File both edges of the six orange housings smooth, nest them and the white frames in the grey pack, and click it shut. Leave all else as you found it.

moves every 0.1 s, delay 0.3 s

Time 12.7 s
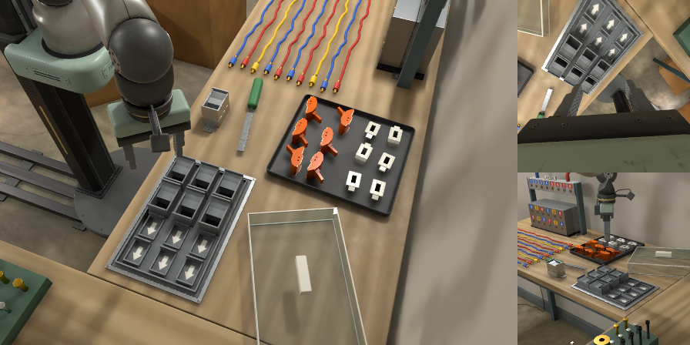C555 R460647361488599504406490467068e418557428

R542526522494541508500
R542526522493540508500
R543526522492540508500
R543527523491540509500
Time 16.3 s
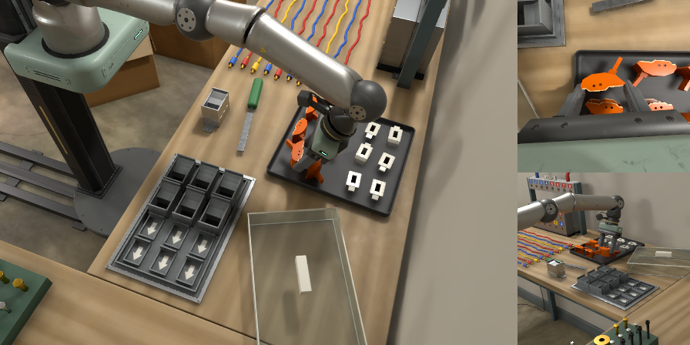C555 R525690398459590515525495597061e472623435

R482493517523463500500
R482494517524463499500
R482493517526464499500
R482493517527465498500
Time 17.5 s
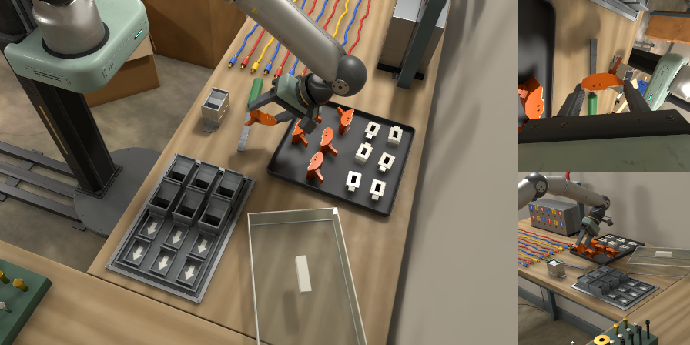C555 R503680419434571525426434489061e468600439

R483493516534473495500e492494490
R484493515532476496500e492495491
R486494513528480496500
R490496509521485497500
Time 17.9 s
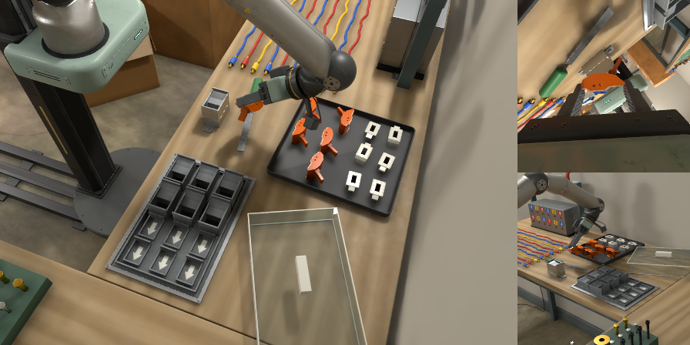C555 R494676427425561528444466424061e463595434

R494497507514490498500
R496498504508495499500
R498499501504498500500
R500500500
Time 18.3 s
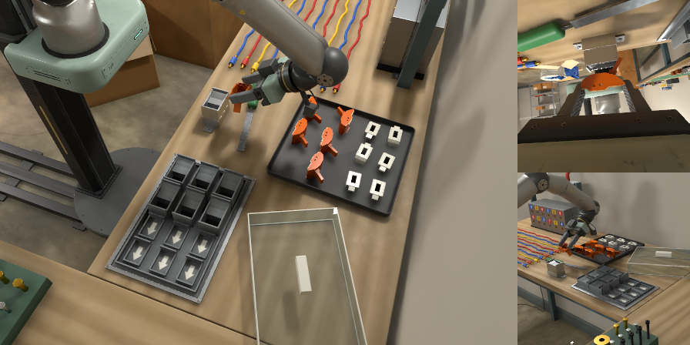C555 R490674431421555528463495407061e462594432

hold
hold
R492500503
R483500507499501499500
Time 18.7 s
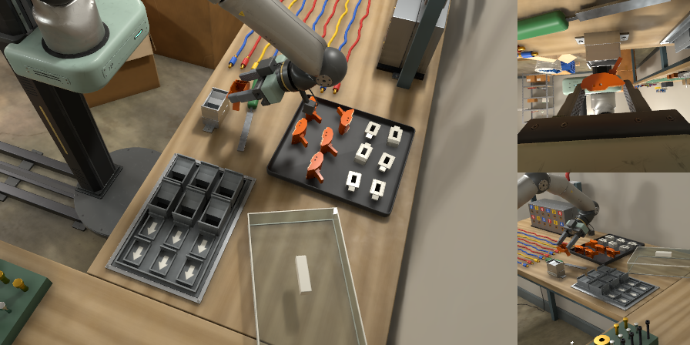C555 R489674432421553529466501406061e461594431

R475499510
R471501512
R477508509500501500500
R486516505
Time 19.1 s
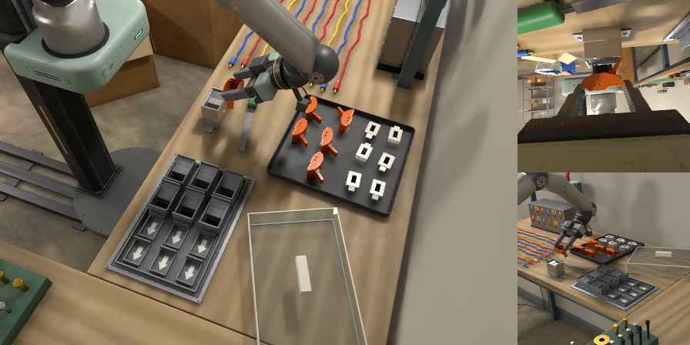C555 R484674434421554529466500406061e459590431

R494519502
R498516501
R500510500
R499506500
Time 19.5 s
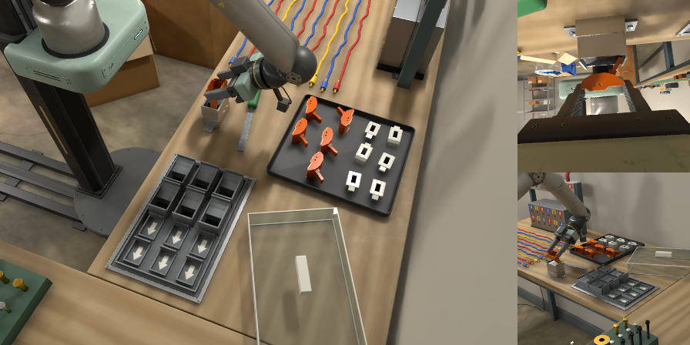C555 R475679437421554530465500406061e455585431

R498503500
R498501500500500502500
R499501499502500505500
R501502499503500508500
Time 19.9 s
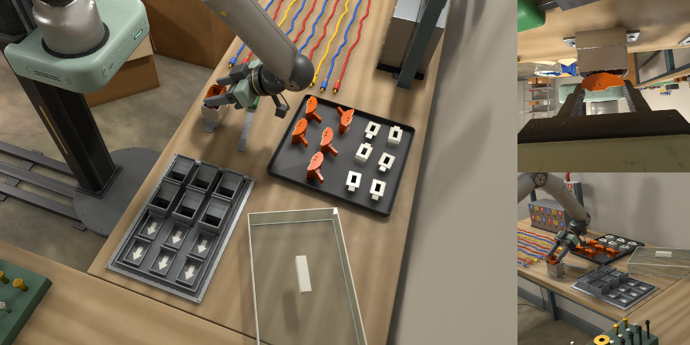C555 R474683437421554530465500406061e457587430

R502503499503500508500
R502503500502500505500
R501502500501500502500
hold
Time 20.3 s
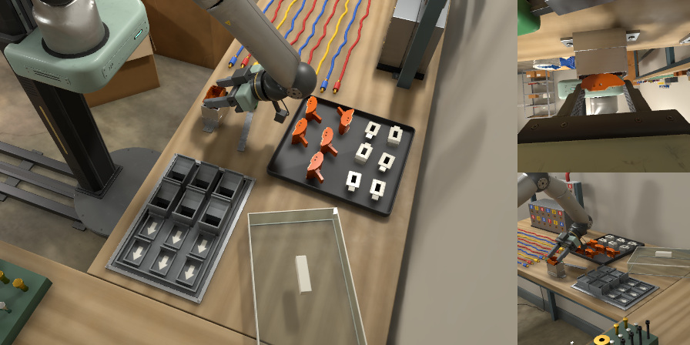C555 R475684437416545531465500406061e460594430

hold
hold
R500500499500500500511
hold
R500500500
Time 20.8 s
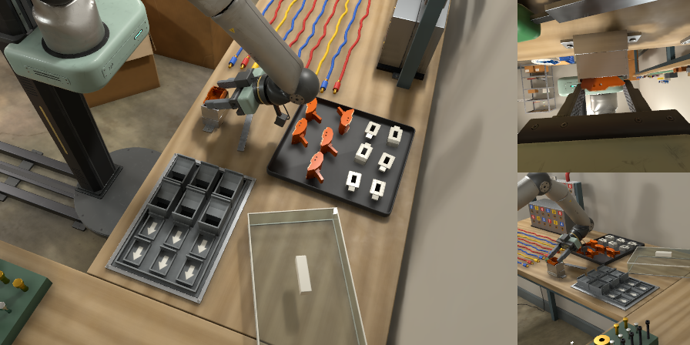C555 R475684437416543532465500406061e461595430

hold
R500495500
R500486500e494491499
R502482501500495497500
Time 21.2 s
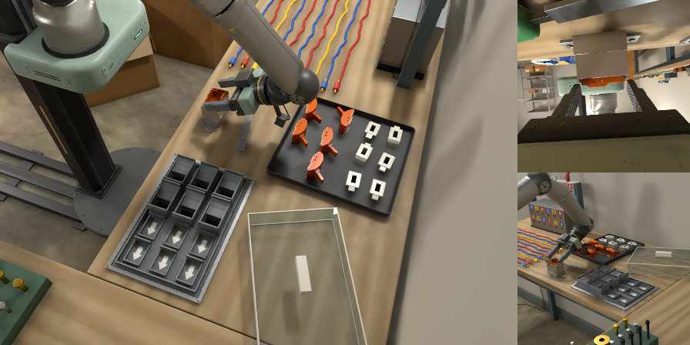C555 R475684437416543532465500406072e461595429

R506483502502486492500
R510491504503477488473
R513502504504468484500
R517509505504462484500
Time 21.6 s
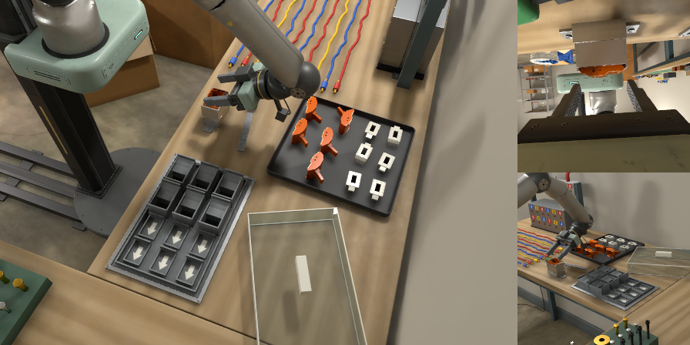C555 R475679437416545529468500405072e459591430

R519512506503460486500
R520513505502459488500e501487521
R520514505500458491500e502490521
R521515506498458494500e505493523
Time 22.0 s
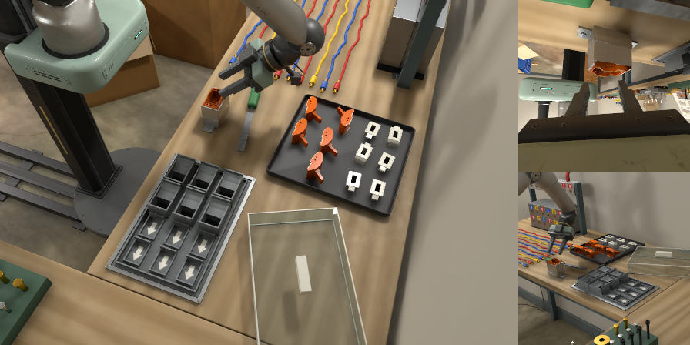C555 R482680439424564489522509403045e459581442

R522515507496458497500e507496525
R520515506494461499500e508500524
R517514506494467500500e508503521
R513511505495475500500e507503516
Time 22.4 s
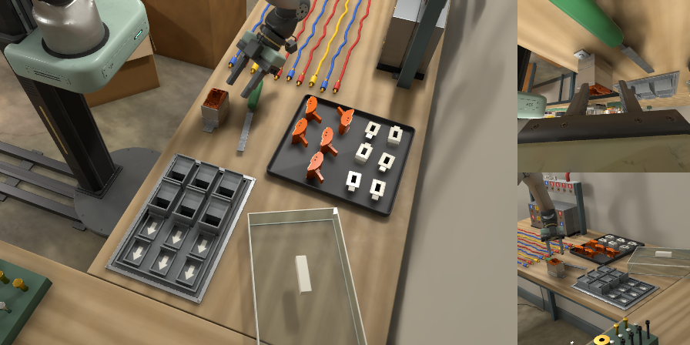C555 R490685441449571452571504430045e460579449

R509507503496483500500e505503511
R506504502497491500500
R502501500499497500500
R500500500
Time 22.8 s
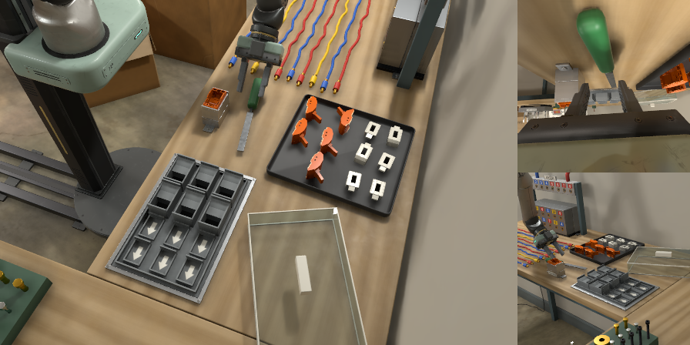C555 R498692445483566427597500477045e464580459

R500500500500500500500
hold
R499504499
R498511497
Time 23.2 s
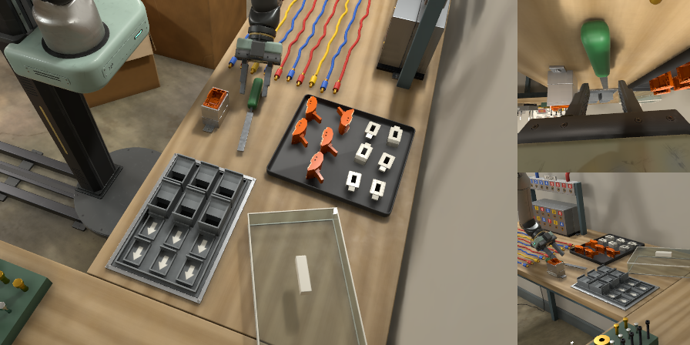C555 R499692445487565425598500482045e464580459

R499517498499500500500
R500518499
R500513500
hold
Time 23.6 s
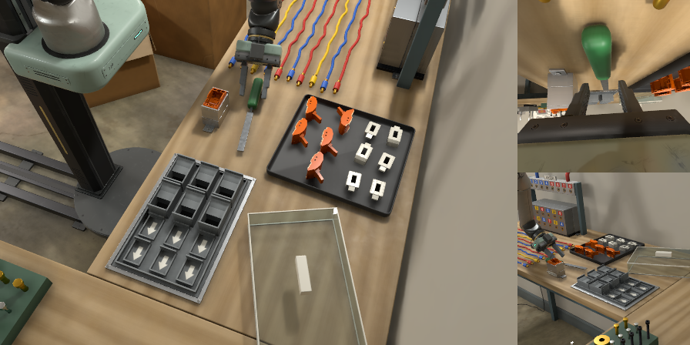C555 R498695444487565425598500482045e465581459

hold
hold
R500500500500500501493
hold
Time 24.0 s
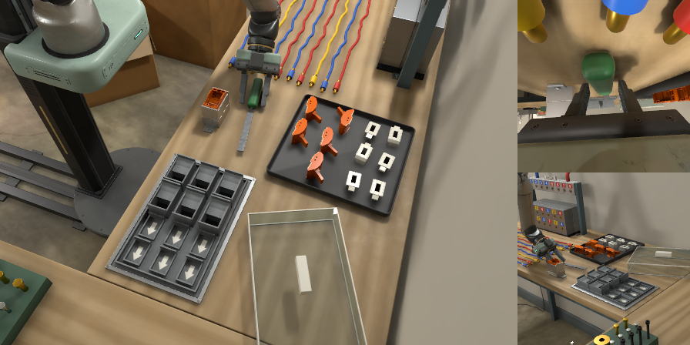C555 R498700444487564424598500482045e468586460

R500500500500500500500
R500500500500500500493
hold
R500500500500500500493
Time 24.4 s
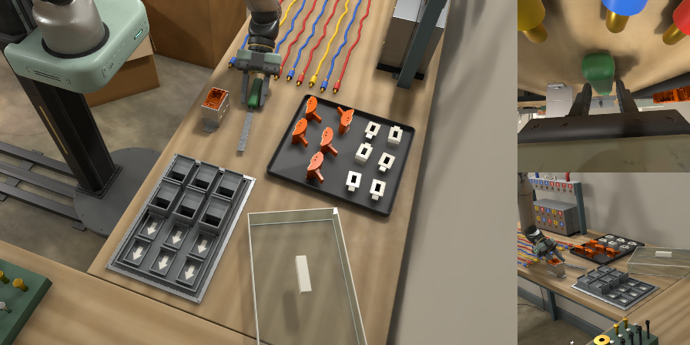C555 R498700444486564424598500482038e468586460

hold
R500500500500500500493
hold
hold
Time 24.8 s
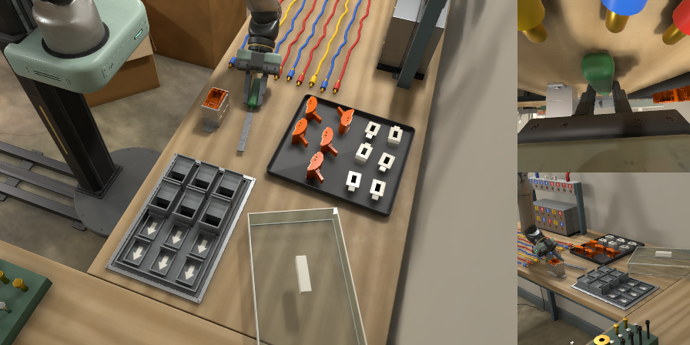C555 R498700444486564424598500482026e468586460

R500495500500500500504
R500486500
R499476499500504499500
R498468498500511499500
R497468495500521498500e490489490
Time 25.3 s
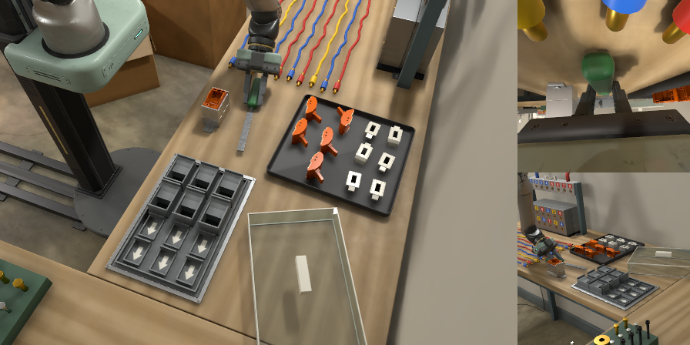C555 R499699444486564424598500482025e467585460

R495474492500532497500
R493481488500539497500
R492485488501542497500
R490488487501543496500
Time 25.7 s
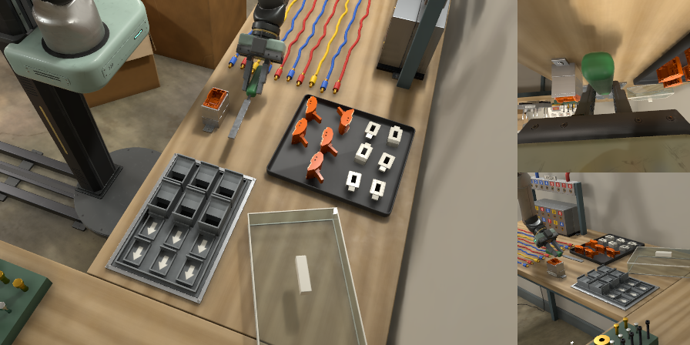C555 R497685443471565430591498460025e462579456

R488491485501543496500
R487495484502543496500e489504467
R486499484503542495500e484503464
R485502485503539495500
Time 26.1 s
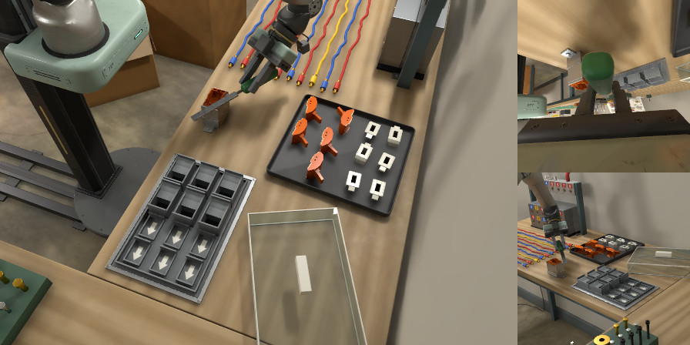C555 R494679438441568456555495417025e462580450

R486504488503533496500
R490504490503525497500
R493504493502517498500
R496502497501510498500
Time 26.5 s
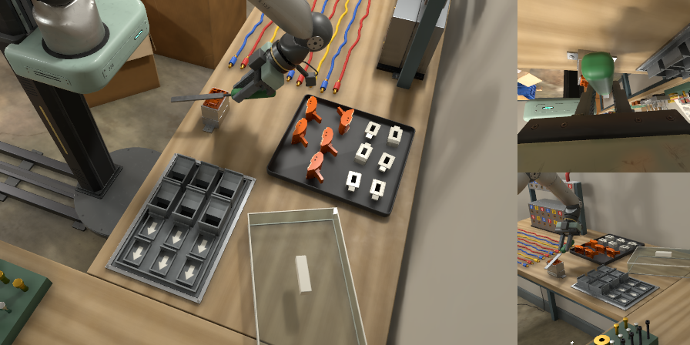C555 R487679430433574506488497401025e454581433

R498501499500504499500
hold
hold
hold
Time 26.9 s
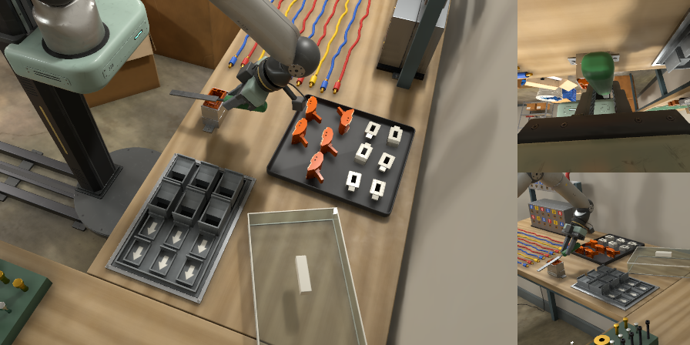C555 R485680428438575523466501406025e451581429

R500506500499500499500
R501511499498499497500
R510506495499499497500
R521499492499500497500
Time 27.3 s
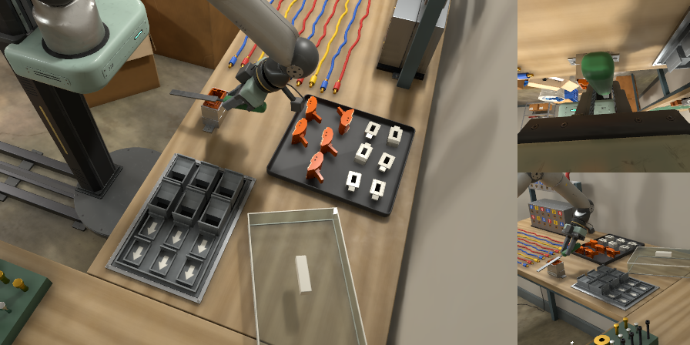C555 R484681428439575523465500406025e451581429

R527498490
R524498492499500497500
R506501499499500497500
R486503507498500497500
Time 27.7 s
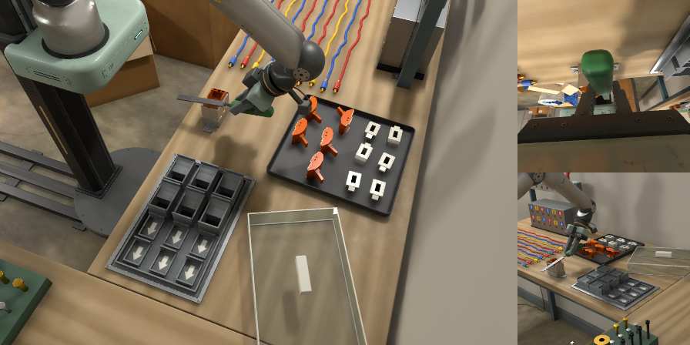C555 R490682425441577522466500406026e453583429

R476504512499500497500
R478503511499500497500
R498501503e495495498
R518497495500500499500
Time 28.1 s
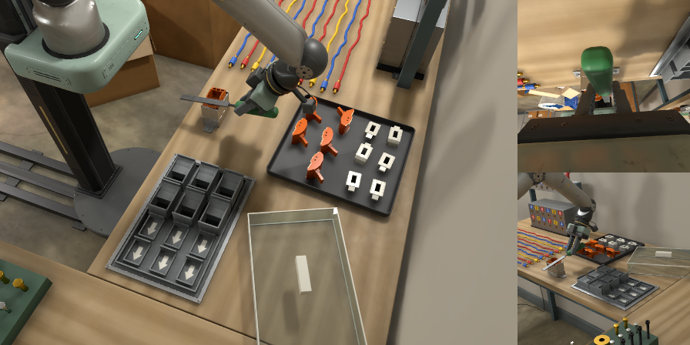C555 R490683426443580520466500406026e453583429

R527496491500500498500
R523496494
R504498501499500498500
R485502508499500498500
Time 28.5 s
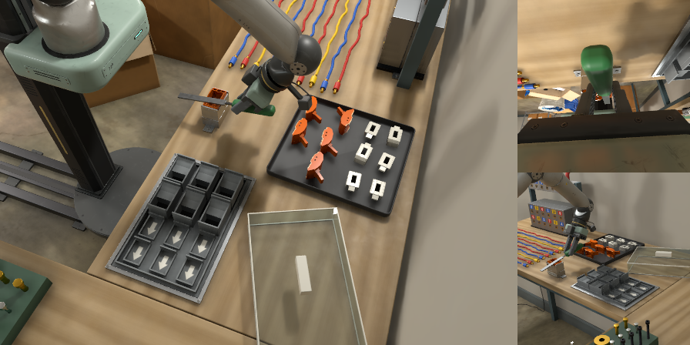C555 R491683426445581520466500406026e451581429

R476502512499501497500
R479502511
R498500504499500498500
R518497496
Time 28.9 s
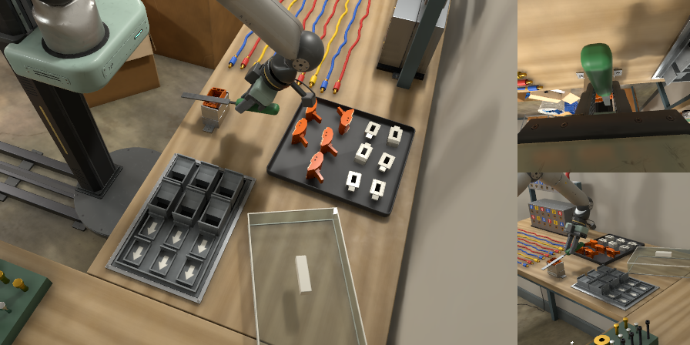C555 R490683428448583519466500406026e451580430

R527496493500500498500
R524497495
R506500504499500498500
R488503513498500497500
